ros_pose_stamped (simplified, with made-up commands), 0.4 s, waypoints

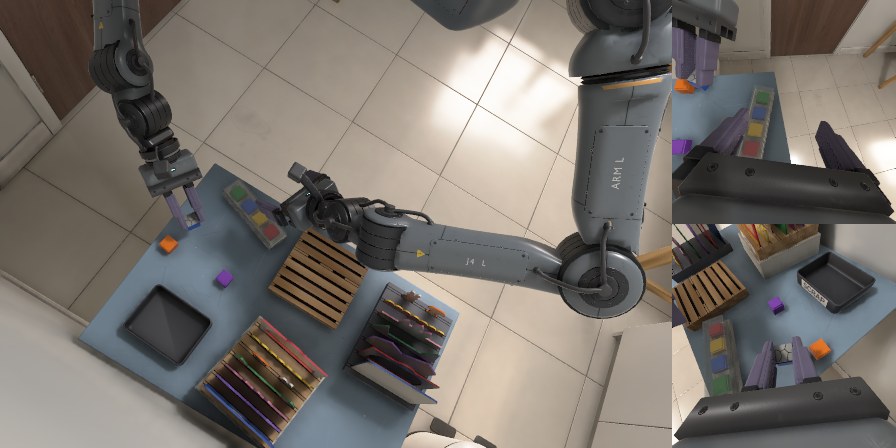R 432 -74 70, 28 69 -67, 93 -37 0, 25. L 285 29 114, -11 -67 -73, -99 17 0, 94. Base. Camera 610 190 947, -38 -5 -92, -60 77 21
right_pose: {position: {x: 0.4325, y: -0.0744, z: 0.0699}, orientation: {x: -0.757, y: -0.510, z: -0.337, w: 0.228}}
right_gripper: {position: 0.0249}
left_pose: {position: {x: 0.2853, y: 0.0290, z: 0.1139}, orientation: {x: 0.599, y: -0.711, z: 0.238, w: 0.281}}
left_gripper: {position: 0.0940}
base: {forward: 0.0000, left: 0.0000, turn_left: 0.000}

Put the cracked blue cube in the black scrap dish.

right_pose: {position: {x: 0.5447, y: -0.0088, z: 0.0777}, orientation: {x: -0.853, y: -0.326, z: -0.381, w: 0.146}}
right_gripper: {position: 0.0188}
left_pose: {position: {x: 0.2852, y: 0.0292, z: 0.1139}, orientation: {x: 0.600, y: -0.711, z: 0.238, w: 0.281}}
base: {forward: -0.0001, left: 0.0000, turn_left: 0.000}
